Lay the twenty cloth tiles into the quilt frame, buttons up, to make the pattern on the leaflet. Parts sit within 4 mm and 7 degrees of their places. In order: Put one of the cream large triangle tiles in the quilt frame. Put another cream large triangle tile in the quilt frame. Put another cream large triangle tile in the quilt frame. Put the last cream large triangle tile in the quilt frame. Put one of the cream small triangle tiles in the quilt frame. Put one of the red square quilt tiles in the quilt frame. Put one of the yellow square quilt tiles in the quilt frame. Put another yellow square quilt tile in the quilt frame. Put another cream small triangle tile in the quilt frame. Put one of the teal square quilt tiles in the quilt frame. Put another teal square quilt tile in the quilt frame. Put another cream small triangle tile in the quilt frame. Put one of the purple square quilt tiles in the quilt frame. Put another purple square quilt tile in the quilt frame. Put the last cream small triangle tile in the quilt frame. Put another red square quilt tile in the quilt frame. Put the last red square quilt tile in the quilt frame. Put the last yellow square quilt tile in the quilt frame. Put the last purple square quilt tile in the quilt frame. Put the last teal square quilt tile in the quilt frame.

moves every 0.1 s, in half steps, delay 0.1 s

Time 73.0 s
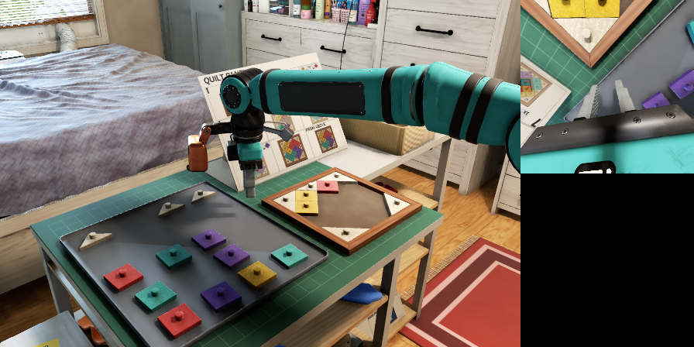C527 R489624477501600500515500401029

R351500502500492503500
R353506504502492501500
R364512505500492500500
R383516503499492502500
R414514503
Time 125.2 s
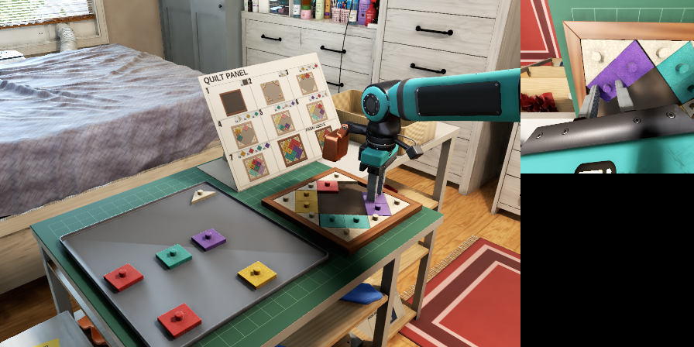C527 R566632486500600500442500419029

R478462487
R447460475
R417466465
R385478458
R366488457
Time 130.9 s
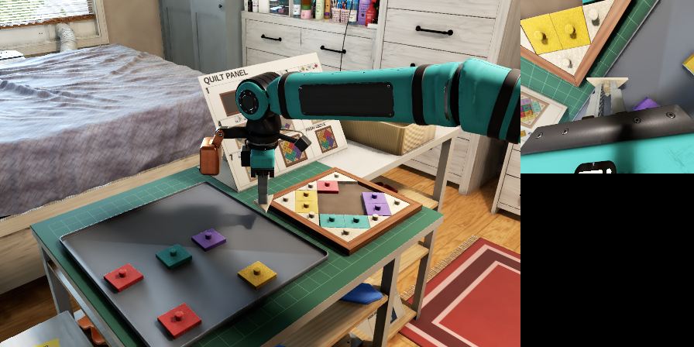C527 R504623466500600500502500400013

R649496525500446500500
R642498545500446497500
R636498564500446497500
R628498579500444497500
R621502593501446498500
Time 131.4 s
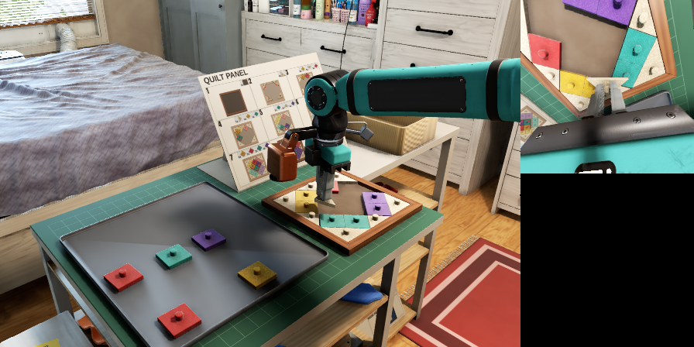C527 R537623472499600500545500411013

R612508599501448498500
R593512593501454498500
R574514579501462498500
R547514555501474498500
R526510533501486498500
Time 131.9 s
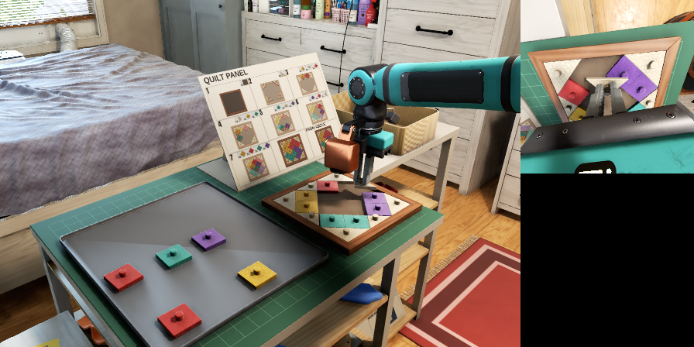C527 R560625492499600499577500436013

R510502514
hold
hold
hold
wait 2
R500500497
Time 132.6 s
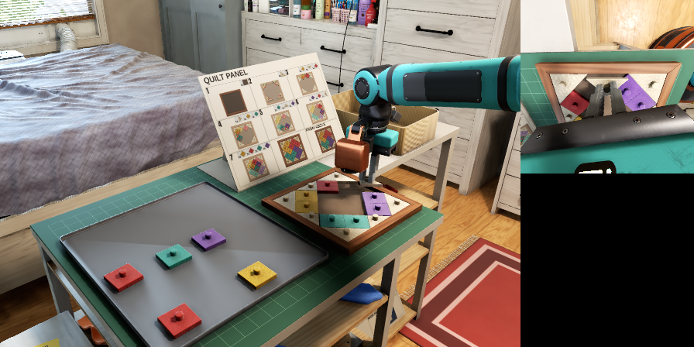C527 R564627497500600500580500441012

R497500498
hold
hold
hold
R501506498500498500500
R501514498
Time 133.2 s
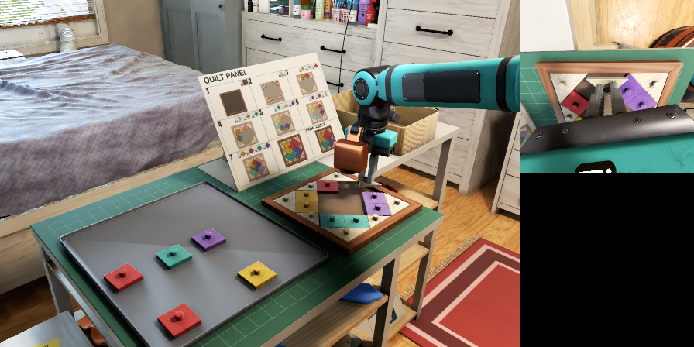C527 R563627497500600500580500441013

R501520498500498500500
R501520498
R501516498
R501512498
R505504496
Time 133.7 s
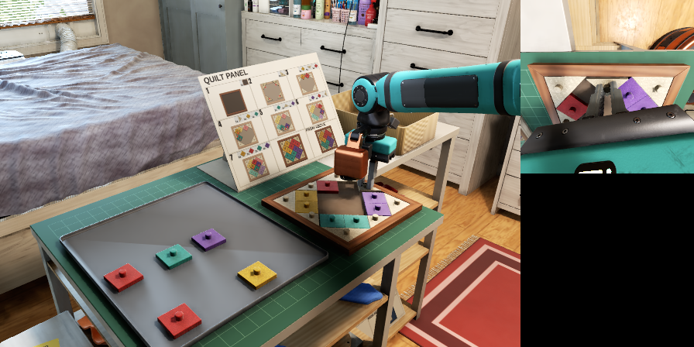C527 R563632497500600500581500442013

R509500494
R511500495
R508500496
hold
hold
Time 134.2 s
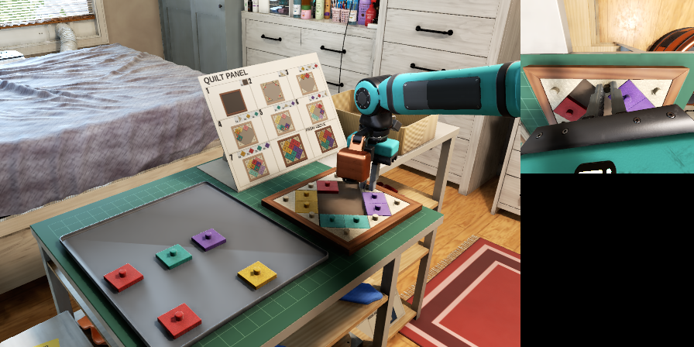C527 R565632496500600500581500442013

R501498498500500500500
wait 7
R501498498500500500517
hold
hold
hold
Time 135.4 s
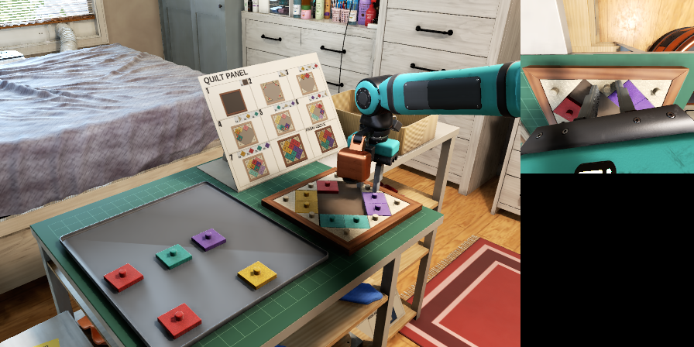C527 R565632496500600500581500441030

hold
R501492498
R501486498
R497476493
R489466485
R470460466501502498500
R449462444501506498500
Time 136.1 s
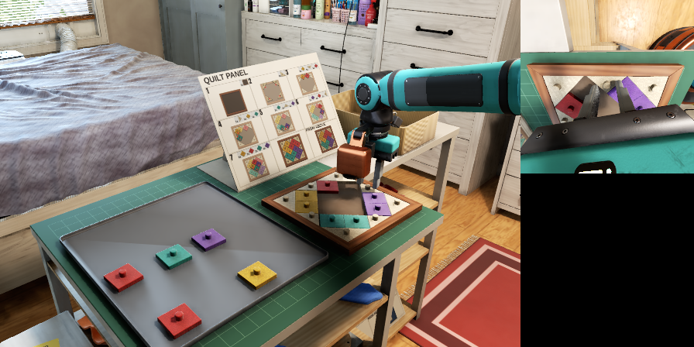C527 R564629496500600500581500441030

R426472421500508500500
R413484404500510500500
R405494396499512502500
R400498392499512502500
R398498391499512502500
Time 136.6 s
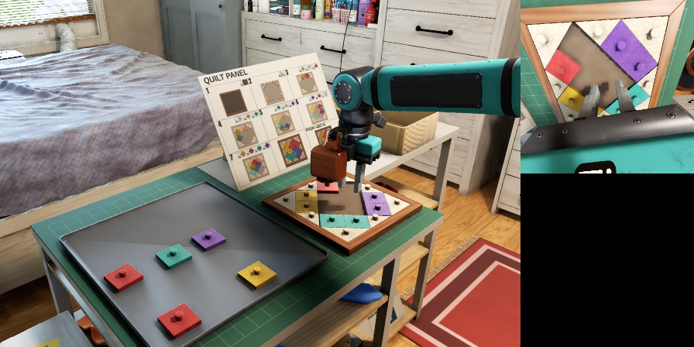C527 R548624478501600500577500436030

R398498391499510502500
R400498392499512502500
R400498392499512502500
R400498392499512502500
R399498390499510502500
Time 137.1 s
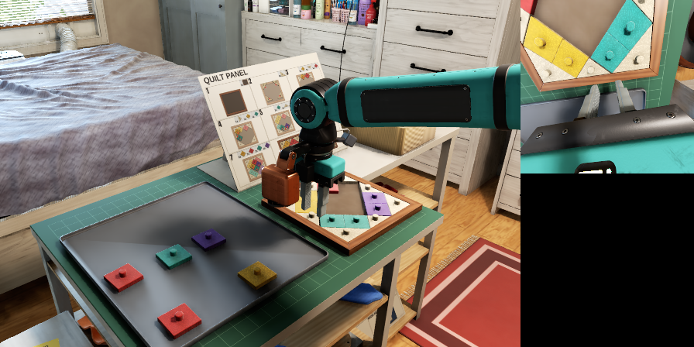C527 R524624453501600500570500429030

R400498392499510502500
R400498392499512502500
R400498392499512502500
R401498391499512502500
R400498392499512502500
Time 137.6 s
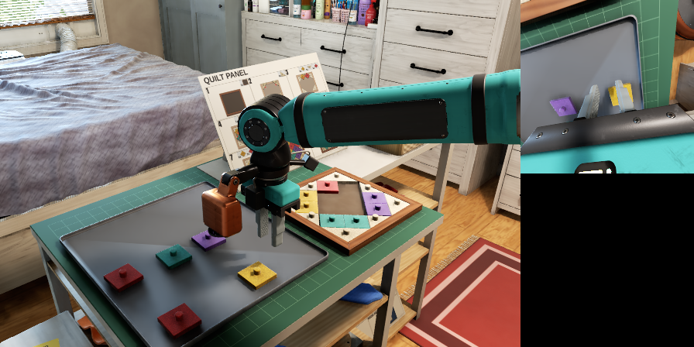C527 R501624428501600501563500423030

R400500392499512502500
R401502393499512502500
R401506393499510502500
R409510404499510502500
R421516417499508502500
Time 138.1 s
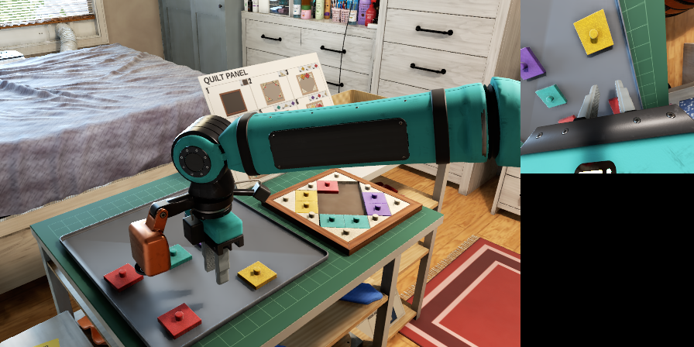C527 R478624403501600501556500417030

R444516441499506502500
R469512464499504502500
R487506484
hold
hold
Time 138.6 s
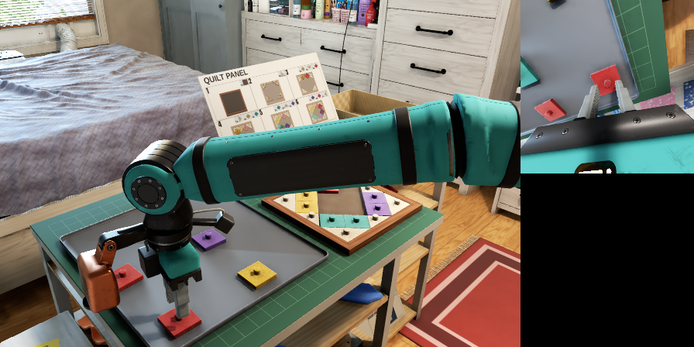C527 R465628391500600501552500415030

hold
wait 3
R504496501
hold
R504496501
hold
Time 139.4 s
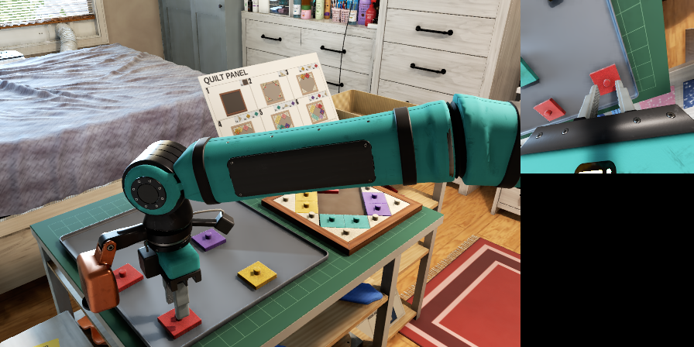C527 R465628390500600500552500415030

hold
R503508500
R503518500
R503524500
R503522500
R503514500
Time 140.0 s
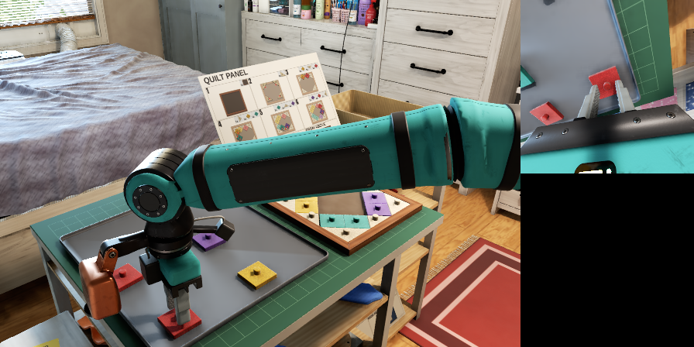C527 R465631390500600500552500415030

R503508500500500500480
hold
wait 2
R503496500
R503488500
R504478501
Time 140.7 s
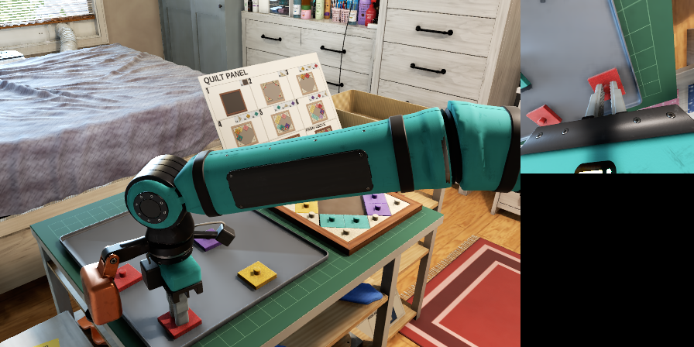C527 R465633390500600500552500415013

R509464509499502502500
R516456519499504502500
R537454541500508500500
R557460565500514500500
R575474588500518500500
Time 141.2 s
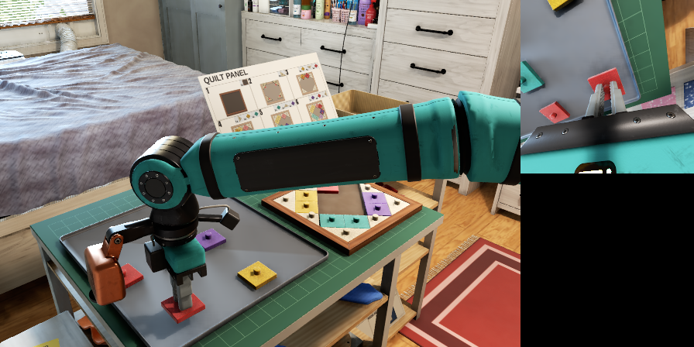C527 R468626394500600500550500413013

R583488601500522500500
R590494605503522500500
R592498609503522500500
R595496609502522501500
R593498610500522500500
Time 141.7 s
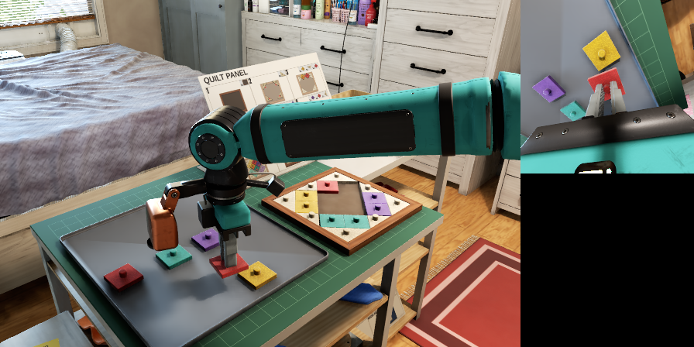C527 R487623416500600500535500406013

R593496610501524498500
R592498609501524498500
R592498609501522498500
R595498609501522498500
R593498610501522498500
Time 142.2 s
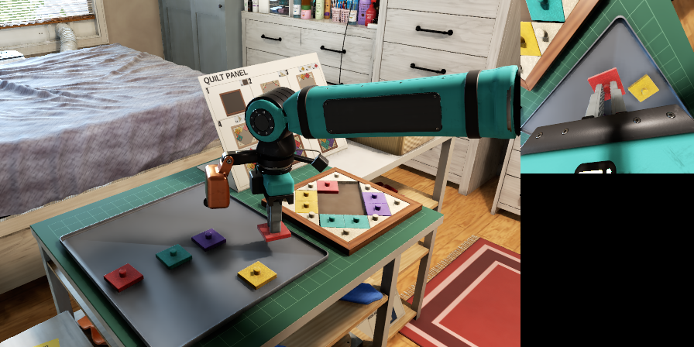C527 R507623442500600499517499401013

R593498610503522500500
R592498609503522500500
R592498609501524498500
R592498609501524498500
R593500610501522498500
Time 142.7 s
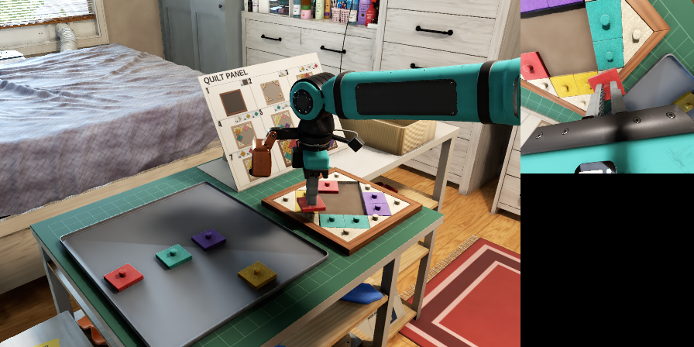C527 R528623467500600500499500400013

R592502609503522500500
R590506605501522498500
R578512594501520498500
R565516578501516498500
R543514550503510500500
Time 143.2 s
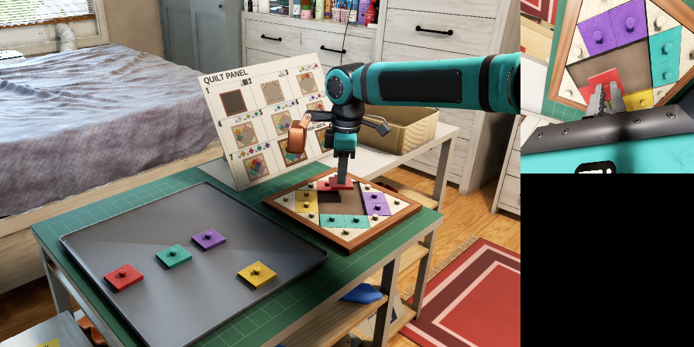C527 R548625492500600499481499402013

R525510527
R510504510501502498500
hold
hold
R500498497
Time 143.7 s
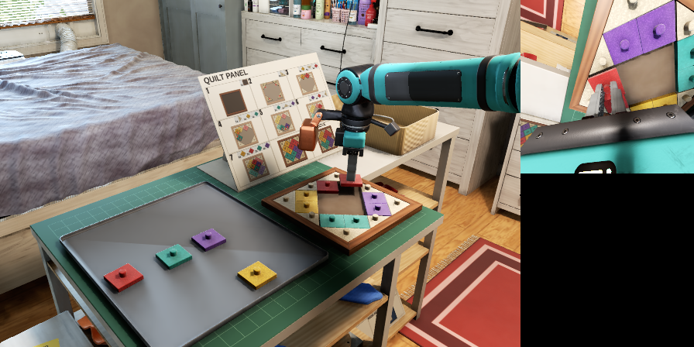C527 R554627499500600500476500403013

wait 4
R500498497
hold
hold
hold
R500502497500500490500
R500508497498498482500
R498514496498498479500
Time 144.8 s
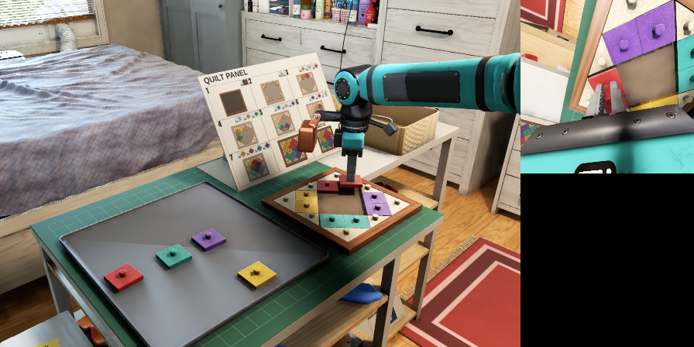C527 R554628499504600500477501403013

R500514497
R500510497500500493500
R498504499
R498502499
R500502497499500502500
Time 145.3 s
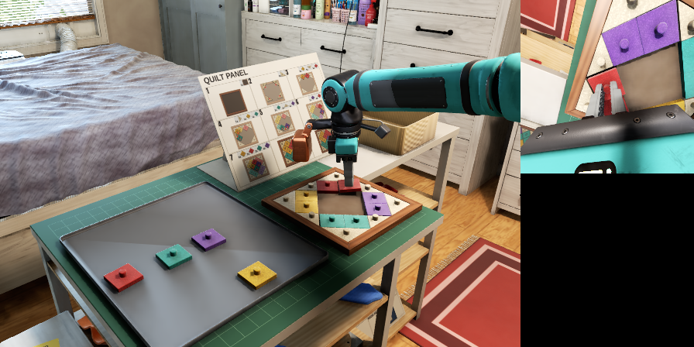C527 R554630499512599499477502403013

R502504497501500508500
R504504498501500516500
R504504498502500518500
R503504502500500517500
R501504506502500511500
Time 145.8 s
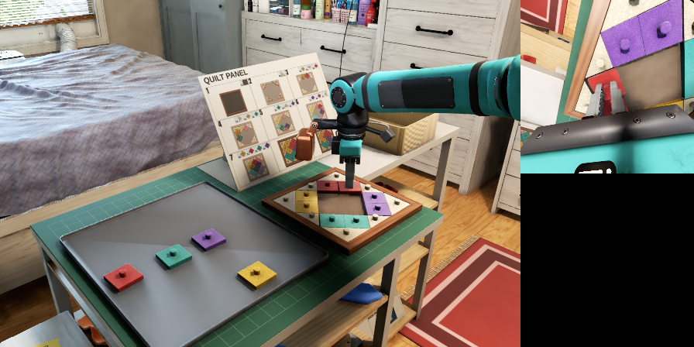C527 R554632499503600500477501403013

R500500510
R500498507
hold
hold
hold
R501498498500500500517
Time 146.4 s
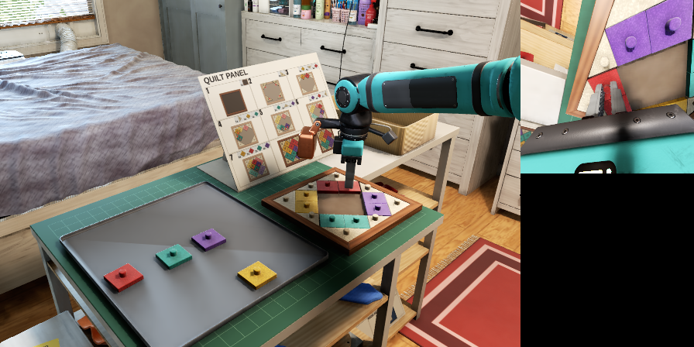C527 R554633501500600500477500403013

hold
hold
hold
R501494498
R501486498
R496474495
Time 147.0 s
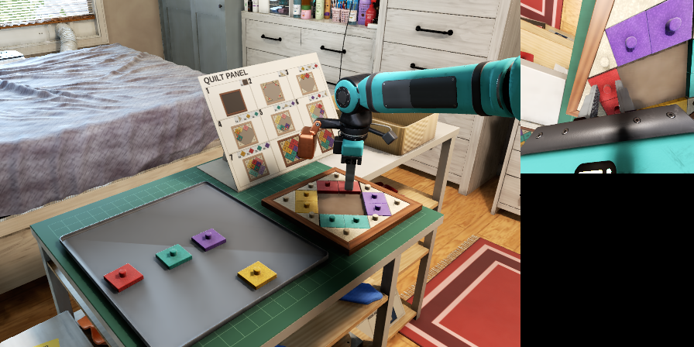C527 R554632501500600500477500403030

R488464489
R469460475
R441462458
R415470440
R396484426
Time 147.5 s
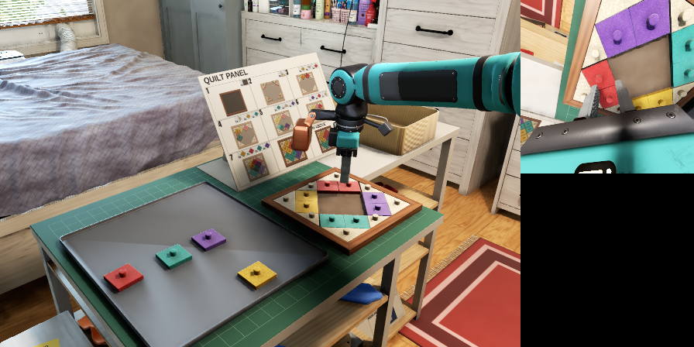C527 R549625497500600500477500403030

R387492417
R381496416
R379498414
R379498414
R381498416
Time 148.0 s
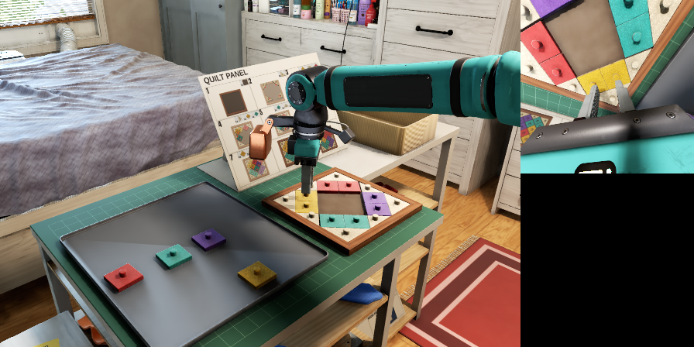C527 R523623479500600501477501403030

R381498416
R381498416
R381500416
R381500416
R381500416
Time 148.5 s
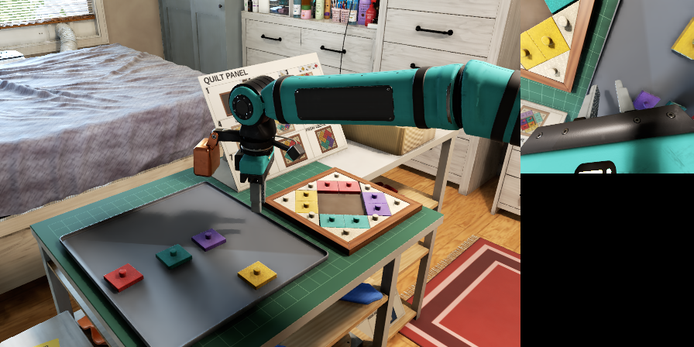C527 R495623459500600501477501403030

R381498416
R382498417
R382498417
R382498417
R382500417
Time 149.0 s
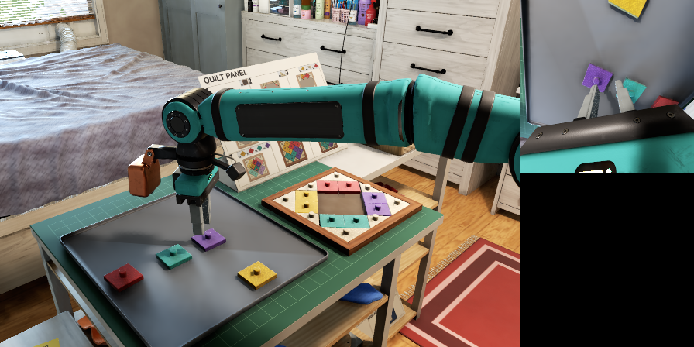C527 R467624439500600501477501403030

R384506418
R392510424
R407514434
R433514453
R462512471
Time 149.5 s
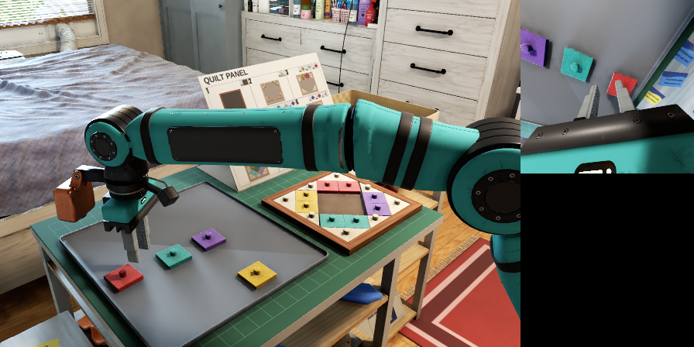C527 R441626421500600501477501403030

R484506488
R496500495
hold
hold
hold
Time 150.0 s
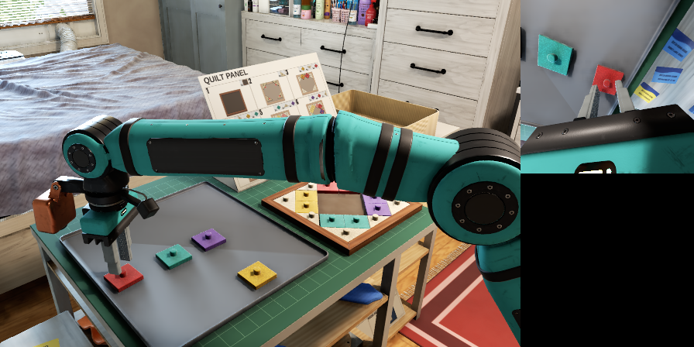C527 R435628417500600500477500403030

hold
hold
hold
R504496501
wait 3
R502506501
R502516501
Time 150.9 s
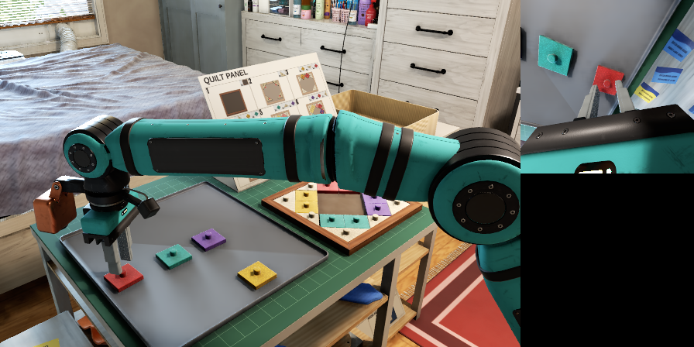C527 R435628418500600500477500403030

R503524500
R503522500
R503514500
R503506500500500500480
hold
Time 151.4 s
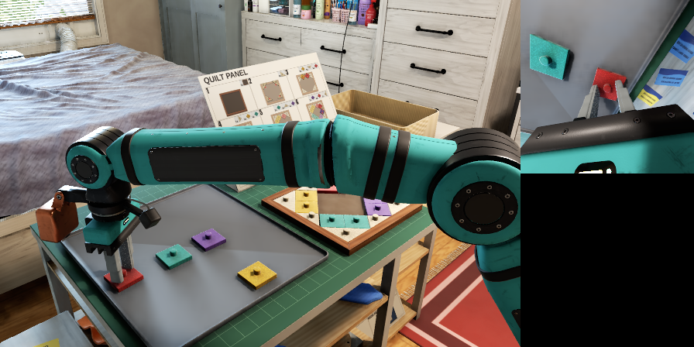C527 R435633418500600500477500403030

hold
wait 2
R503490500
R504480501
R511464505500502500500
R522454513500506500500
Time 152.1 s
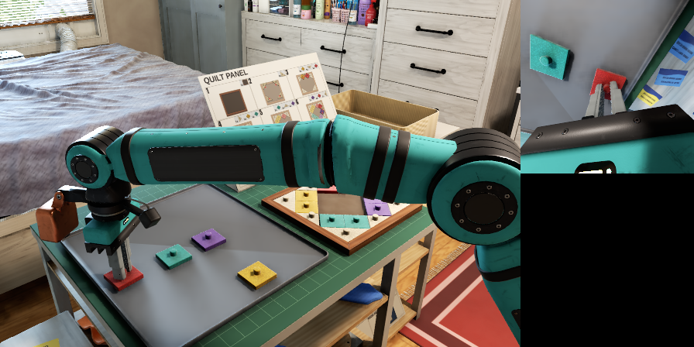C527 R435632418500600500477500403012

R546452528500512500500
R571460545499516502500
R597474561500522500500
R611486571500526500500
R618494576500526500500
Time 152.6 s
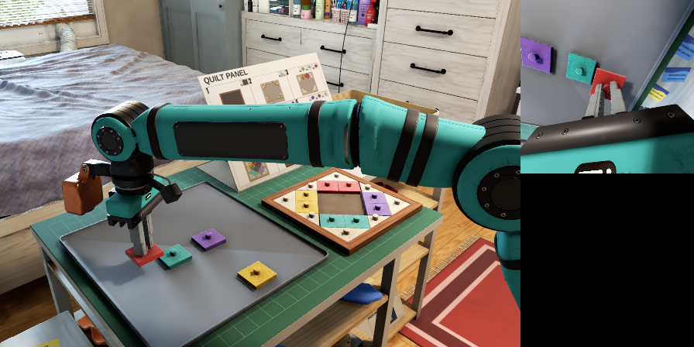C527 R447623425500600500468500405012

R619496577500526500500
R621496576500528500500
R619496574501528498500
R621496576501528498500
R619496577501526498500
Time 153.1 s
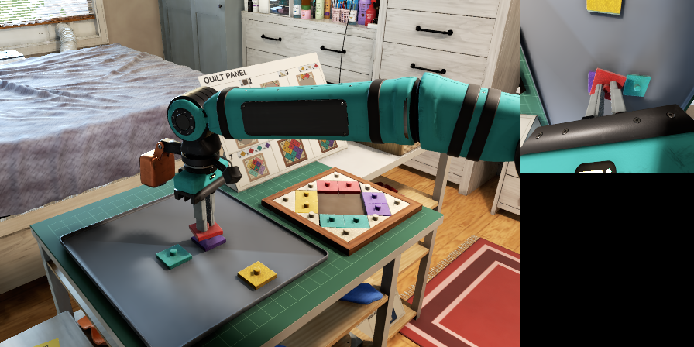C527 R474623443500600499447499415012

R619496577503528500500
R618496576503528500500
R618498576501528498500
R619498577500526500500
R619498577500526500500
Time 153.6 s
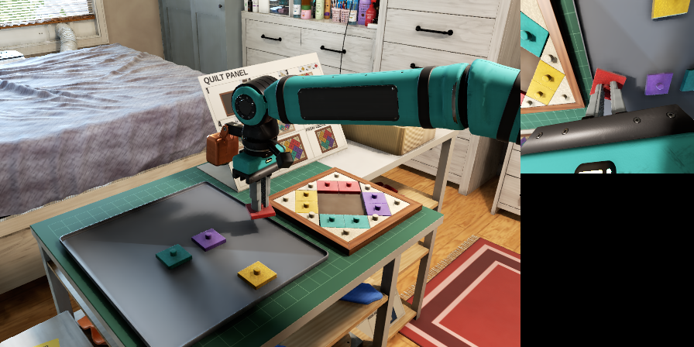C527 R501623461500600500430500429012

R621498576501526498500
R619502577501528498500
R615506576501526498500
R602510567501524498500
R583514552501518498500
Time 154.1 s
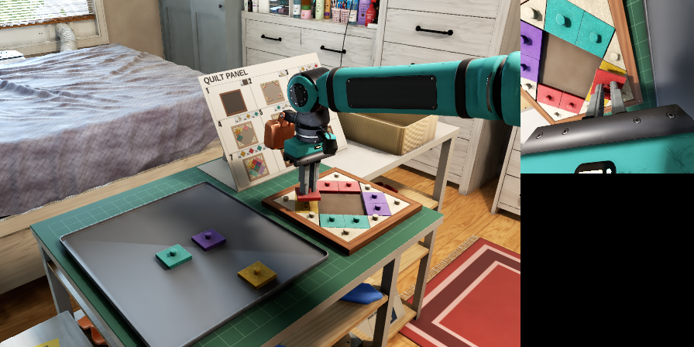C527 R528624479499600499416499446012

R555514534501512498500
R531510519
R511504508501504498500
hold
R501498498
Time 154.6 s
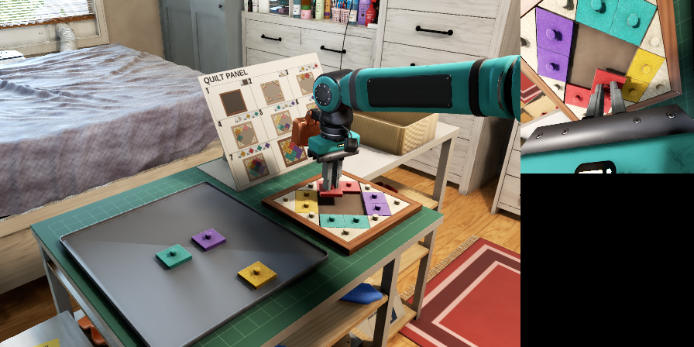C527 R540627487500600500411500454012

hold
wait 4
R500498497
hold
hold
hold
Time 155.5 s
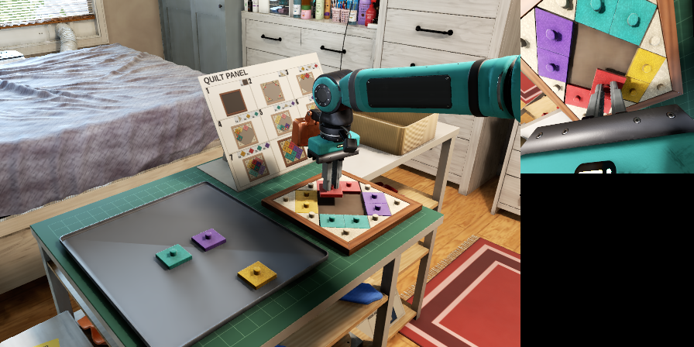C527 R540627487500600500411500455012

R501506498
R501514498502502501500
R501520498
R501520498500502500500
R501516498
